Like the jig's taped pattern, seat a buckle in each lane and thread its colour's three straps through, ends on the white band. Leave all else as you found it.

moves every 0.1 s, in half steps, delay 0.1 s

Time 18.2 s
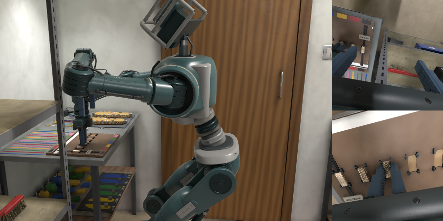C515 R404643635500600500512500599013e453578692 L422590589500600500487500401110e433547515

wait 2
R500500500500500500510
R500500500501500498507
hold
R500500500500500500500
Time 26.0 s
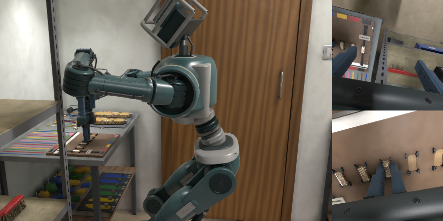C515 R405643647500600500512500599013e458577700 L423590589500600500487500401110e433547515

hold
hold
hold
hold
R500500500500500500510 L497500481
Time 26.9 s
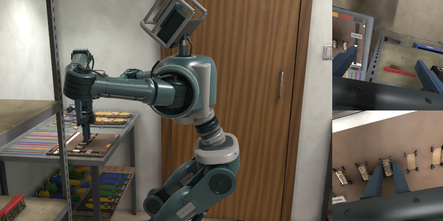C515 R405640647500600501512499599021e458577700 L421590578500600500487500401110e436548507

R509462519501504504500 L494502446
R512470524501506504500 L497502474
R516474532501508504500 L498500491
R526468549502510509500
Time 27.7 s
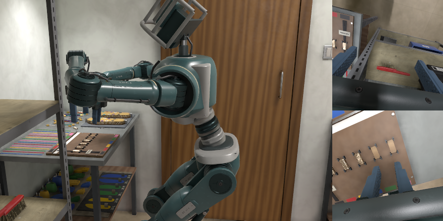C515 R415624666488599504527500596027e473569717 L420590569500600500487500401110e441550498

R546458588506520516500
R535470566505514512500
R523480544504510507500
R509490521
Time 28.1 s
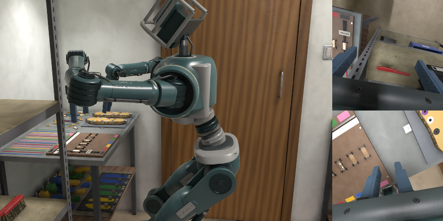C515 R424616683478597509539500592027e492565727 L420590569500600500487500401110e441550498

hold
hold
hold
hold
B500497504
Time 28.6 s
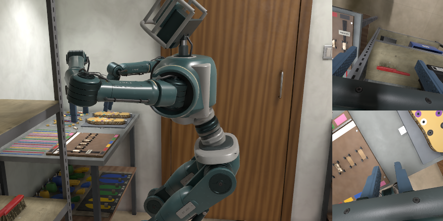C515 R424615685477597510540500592027e495564728 L420590569500600500487500401110e441550498

R500500500 B501492510
B502486517
B502481524
B503477531
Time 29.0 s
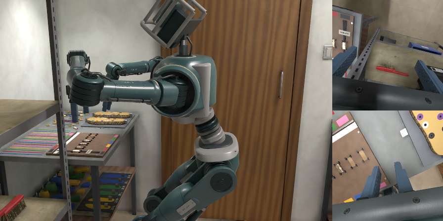C515 R422615685477597510538500593027e491564730 L421590569500600500490500401110e444550498

B504473537
B505469541
B505466545
B505464547
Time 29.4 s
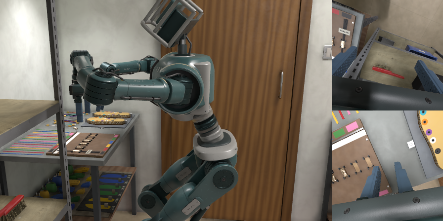C515 R413615685476597507528500596027e477564737 L423590569500600500500500400110e454550502

B505463549
B505463549
B505463548
B505465545
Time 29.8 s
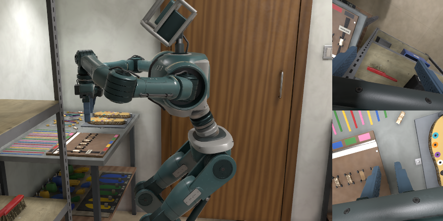C515 R401615684476597504514500599027e457564745 L428590571500600500514500401110e467550508

B505467543
B505471539
B504475534
B503479527
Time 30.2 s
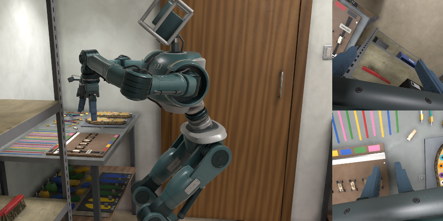C515 R390615682475597501502500600027e438564749 L431590573500600500527500404110e478550516

B501484520
B501490514
hold
hold
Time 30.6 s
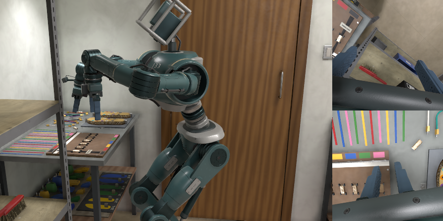C515 R385615680475597499495500600027e428564751 L432590575500600500533500406110e483550521

hold
hold
hold
R498506506501506498500
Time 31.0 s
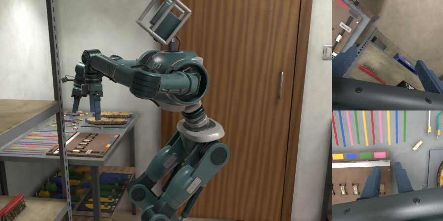C515 R384615680475597499495500600027e427564750 L433590574500600500533500406110e483550520

R497512512499514496500
R495522519498526491500
R492528527499536489500
R491536533498542485500
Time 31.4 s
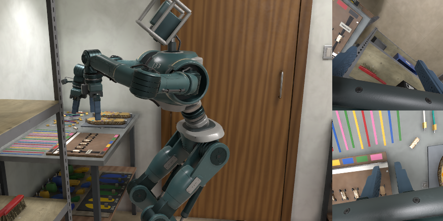C515 R383618683480598501509500600027e428565750 L433590574500600500533500406110e483550520

R490538535496546484500
R490540535496550486500
R490538535494550486500
R490538537494548486500
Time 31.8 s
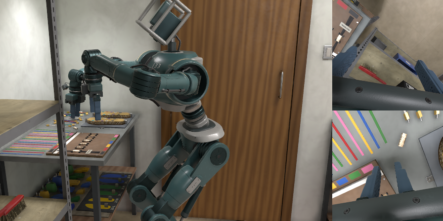C515 R381627690491600504542500591027e428567751 L433590574500600500533500406110e483550520

R490536537493548490500
R489534540494546492500
R486526542497542497500
R488518534498532499500
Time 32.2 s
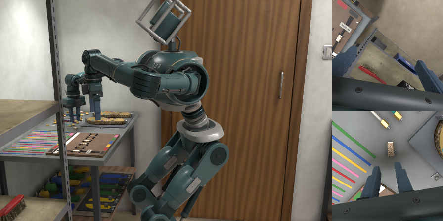C515 R379634698500600501570500571027e430569753 L433590574500600500533500406110e483550520

R493510523500520500500
R497504512500510500500
R499502504
hold
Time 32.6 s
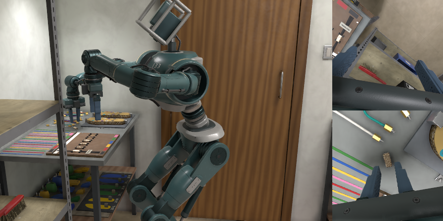C515 R378636702500600500579500561027e432569754 L432590574500600500533500406110e483550520

hold
R500514500500496500494
R499530502
R499540502500496500500
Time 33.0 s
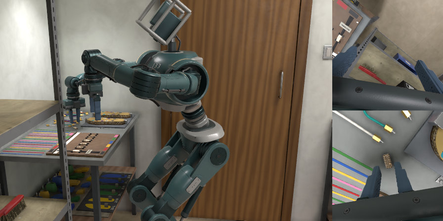C515 R378638703500600500578500563022e432569754 L433590574500600500533500406110e483550520

R499540502500496500500
R499530502
R501520502
R500510500
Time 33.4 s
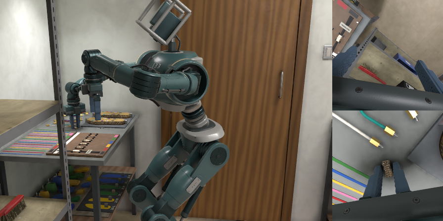C515 R377645703500600500577500564021e431572753 L432590574500600500533500406110e483550520

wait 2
R500498500
R498496499500500500489
R498494499
hold
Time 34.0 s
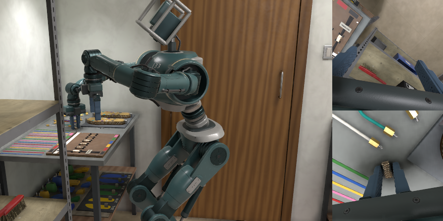C515 R377646703500600500577500564017e431572753 L432590574500600500533500406110e483550520

hold
hold
R500500500500500500496
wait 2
R502482499500498500500
R504464495
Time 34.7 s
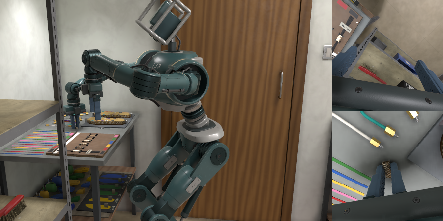C515 R377645703500600500577500564013e431572753 L432590574500600500533500406110e483550520

R508462486500494500500
R513472477500490500500
R520480466500484500500
R530482454500476500500e491494493
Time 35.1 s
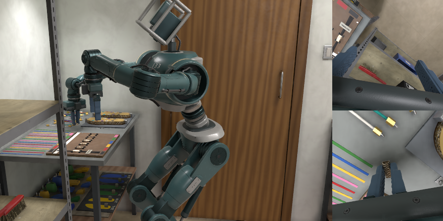C515 R380638699500600500573500568013e431570754 L432590574500600500533500406110e483550520

R545486430500464500500e482494484
R559490409500454500500
R567496394501446498500
R570502393501444498500
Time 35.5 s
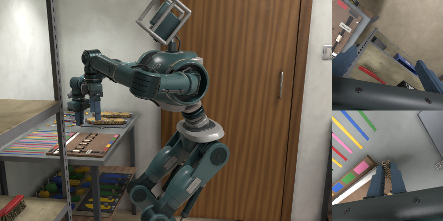C515 R390635684499600500551500586013e428570750 L433590574500600500533500406110e483550520

R567508396500448500500
R563514403498454499500
R547518428499468498500
R530518452498482499500
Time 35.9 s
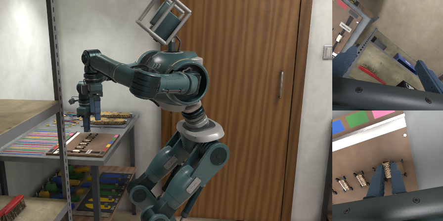C515 R404637663500600500517500599013e419574738 L433590574500600500533500406110e483550520

R513512477500492500500
R504506493500498500500
hold
hold
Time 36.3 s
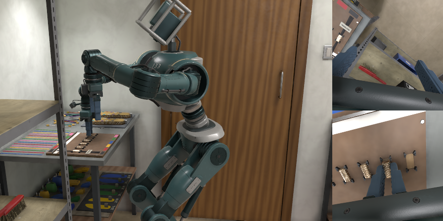C515 R406639658500600500512500599013e416576733 L432590574500600500533500406110e483550520

hold
R500500500
R502504499
R504508499
R504510499
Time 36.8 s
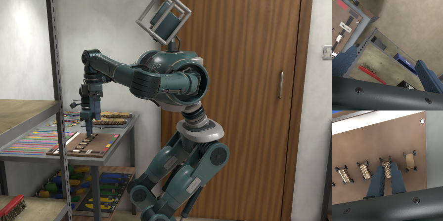C515 R407640658500600500512500599013e416576733 L433590574500600500533500406110e483550520

R500510500
R498512499
R500512500
R500512500
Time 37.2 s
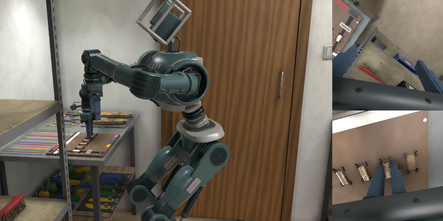C515 R407642658500600500512500599013e416577733 L433590574500600500533500406110e483550520

R500510500
R500510500
R500512500
R500500500
hold
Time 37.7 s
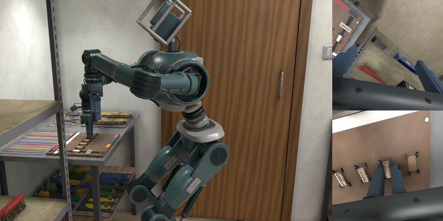C515 R407643658500600500512500599013e416578733 L433590574500600500533500406110e483550520

hold
hold
hold
hold
R500500500500500500510
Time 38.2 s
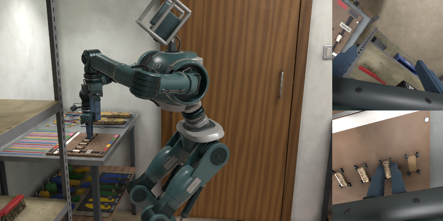C515 R407643658500600500512500599013e416578733 L433590574500600500533500406110e483550520

R502500501500500500507
hold
R500500500
R498490499
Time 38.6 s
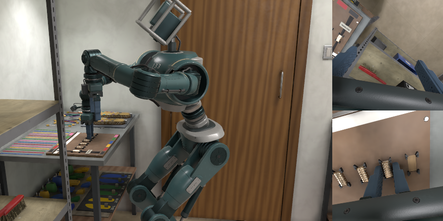C515 R407643658500600500512500599020e416578733 L433590574500600500533500406110e483550520

R500474500
R498460506500500500507
R492454514
R488458520
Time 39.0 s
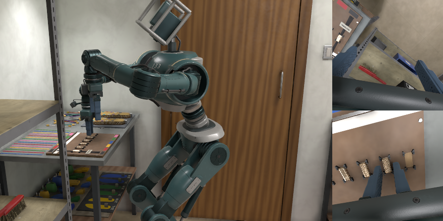C515 R407637659500600500512500599026e416576734 L433590574500600500533500406110e483550520

R487472523
R480480534
R470478556
R457476579
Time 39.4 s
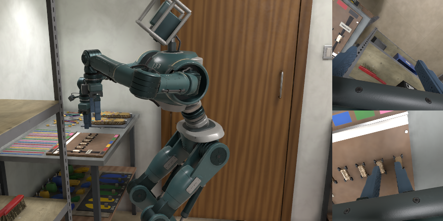C515 R403631665500600500512500599027e418572738 L432590574500600500533500406110e483550520

R448478597
R440480608
R437480611
R437482611
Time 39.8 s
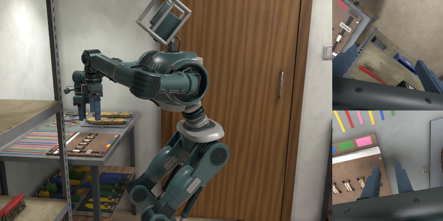C515 R391626686500600500512500599027e428568750 L433590574500600500533500406110e483550520

R439482612
R439482612
R439480612
R440482608
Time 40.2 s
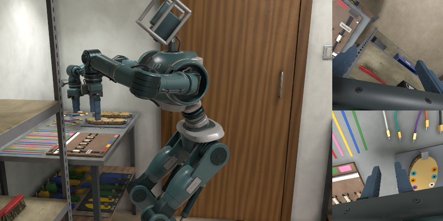C515 R378622710500600499512501599027e436566758 L433590574500600500533500406110e483550520

R445484601
R456486583
R470492556e496492499
R481496530
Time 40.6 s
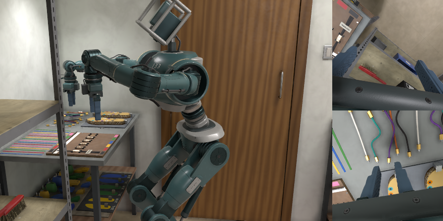C515 R368619729500600499512501599027e437565759 L432590574500600500533500406110e483550520

R490498512
hold
hold
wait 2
R498502506501506502514
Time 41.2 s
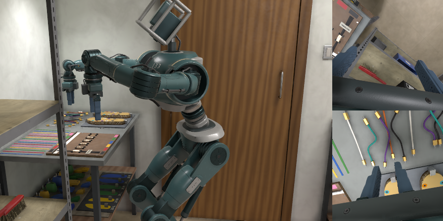C515 R366619732500600500512500599027e437564758 L433590574500600500533500406110e483550520

R499504512500516506500
R497506524502530509500
R495510532504540514500
R494512538506546516500
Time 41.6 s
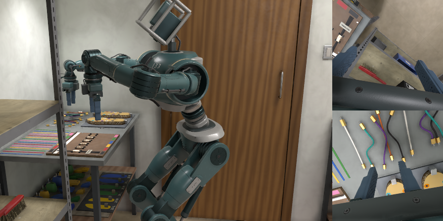C515 R365619734496600501523500597041e439564760 L433590574500600500533500406110e483550520

R494512542506550516500
R494512544508552515500
R494512544511552513500
R496512545511552513500
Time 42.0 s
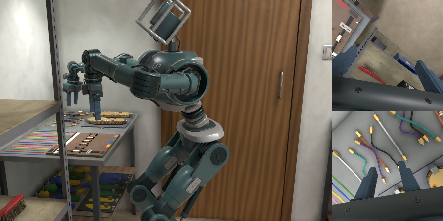C515 R364622743487599509556500583041e443564762 L433590574500600500533500406110e483550520

R497514547513554512500
R499514548514554510500
R498512545516552511500
R500512546516552509500
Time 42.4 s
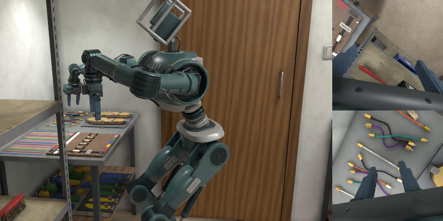C515 R363625753485596524583500555041e443564763 L433590574500600500533500406110e483550520

R501514548515552506500
R501520554515554504500
R502524559516554502500
R503528563515554500500
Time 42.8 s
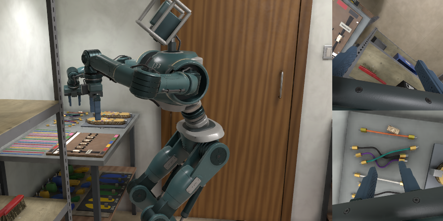C515 R363628763492592539598500520041e440566760 L433590574500600500533500406110e483550520

R502530567515552500500
R504530566513550499500e462514466
R504528559511544499500e455514462
R500520544509534498500
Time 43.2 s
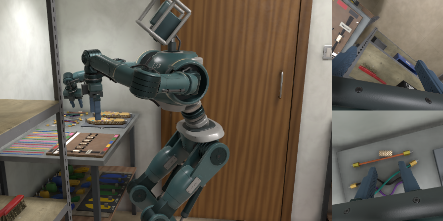C515 R364634777510587548598500481041e432570754 L432590574500600500533500406110e483550520

R501514527506522500500
R503506513
R501502504502502501500
hold
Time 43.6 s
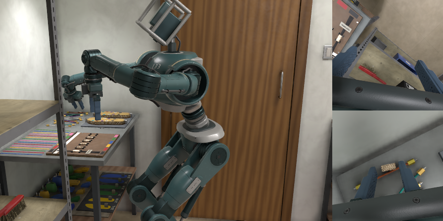C515 R364638783519585549593500464041e426572748 L432590574500600500533500406110e483550520

hold
R504510509
R506522516
R504524514
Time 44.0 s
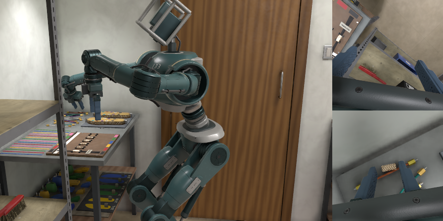C515 R364638784519585550593501464041e426572748 L433590574500600500533500406110e483550520

R502520509
R503518505
R501516504
hold
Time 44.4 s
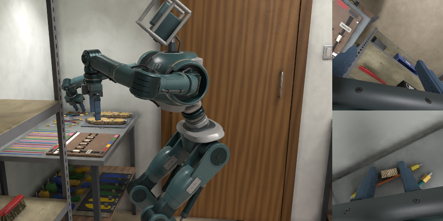C515 R365643787519585550593500464041e426574747 L433590574500600500533500406110e483550520

R500502500
hold
R502500501500502500485
hold
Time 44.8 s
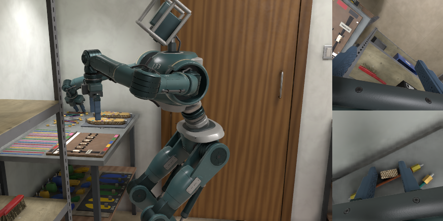C515 R365644787519585550593500464041e426575747 L433590574500600500533500406110e483550520

hold
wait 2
R500500500500498500494
hold
hold
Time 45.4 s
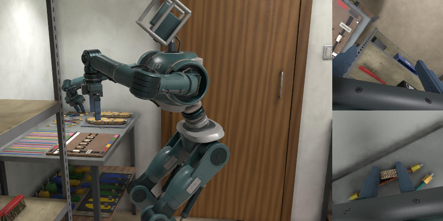C515 R365644787519585550593500463031e426575747 L432590574500600500533500406110e483550520

hold
R500484500
R502466494
R504456472498500499500
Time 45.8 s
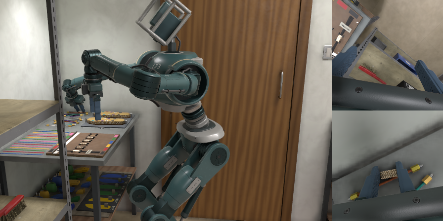C515 R365643787519585550593500464031e426574748 L432590574500600500533500406110e483550520

R505456445
R507458415500496500500
R513464394500494500500
R521474381501492498500
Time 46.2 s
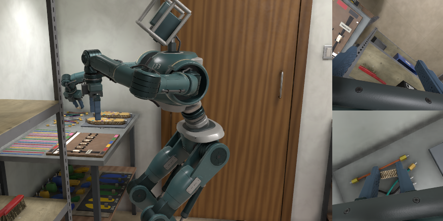C515 R366634776518585550594500465031e430570752 L432590574500600500533500406110e483550520

R528486379501492498500
R531496376499492498500
R533500376498490499500
R533502376498490499500
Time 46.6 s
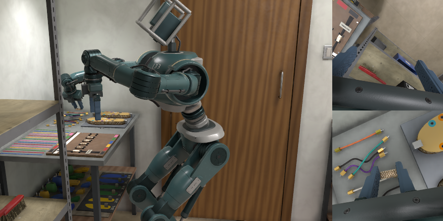C515 R372630751515585551596500471031e431569754 L433590574500600500533500406110e483550521

R535504377499490498500
R535504377501490498500
R535504377500490500500
R539512378498490499500e459500453
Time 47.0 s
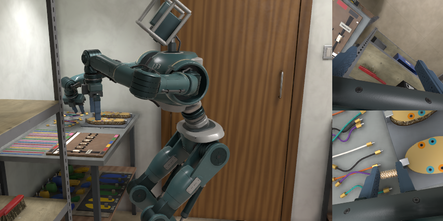C515 R379630725511585552598500479031e427571749 L432590574500600500533500406110e483550521

R545522386498490499500e456486448
R549538408500492500500e467500455
R550550433500494500500e479518465
R539550459499496498500
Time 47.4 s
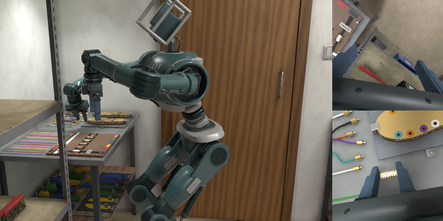C515 R389634702507585553599501486031e418571739 L433590574500600500533500406110e483550520

R520540481
R506522493
R501508498
hold
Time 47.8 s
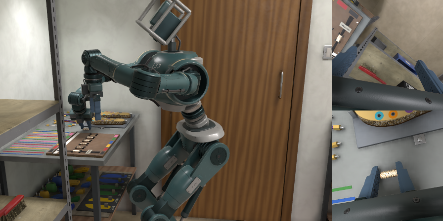C515 R394643696507585553599500488031e417575735 L432590574500600500533500406110e483550520

hold
R500502500
R500504500
R500508500
R499508502
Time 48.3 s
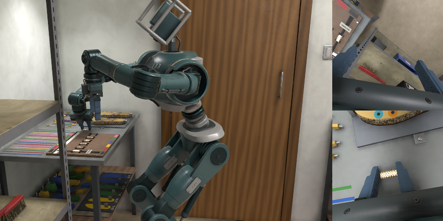C515 R394643696507585552599500488031e417575735 L433590574500600500533500406110e483550520

R500508500
R500500500
hold
hold
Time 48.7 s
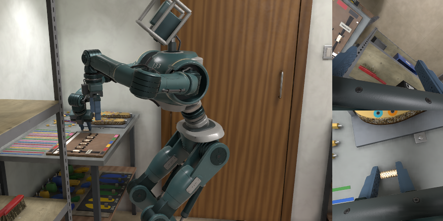C515 R394644696507585553599500488031e417575735 L432590574500600500533500406110e483550520

hold
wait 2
R500500500500500500510
R500500500500500500508
hold
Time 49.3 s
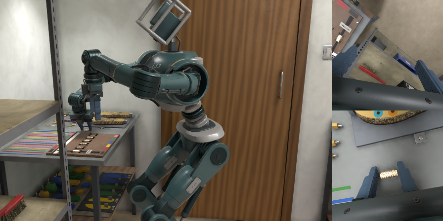C515 R394644696507585552599500488040e417575735 L433590574500600500533500406110e483550520

hold
R500498500
R500486500499498502500
R498474499499496502488
R498476499498488501500
